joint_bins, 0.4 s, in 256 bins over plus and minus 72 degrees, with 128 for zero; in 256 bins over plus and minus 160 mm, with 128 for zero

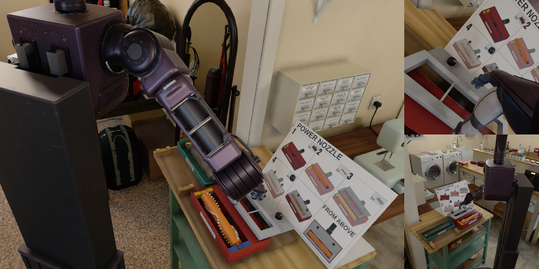R joints -24 51 -17 98 3 -50 85, 287 -391 93, -7 6 -100, 73 -68 -9, 81, tips 13 -10 103, 20 89 104, 5 90 105, -8 34 55, -18 33 50. Torso joints 934. Base. Camera -481 -496 854, 78 29 -56, 37 -93 4

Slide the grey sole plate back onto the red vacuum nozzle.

132 123 126 120 125 132 127 255 128 128 128 128 128 128 128 128 128 128 128 128 128 128 128 128 128 128 128
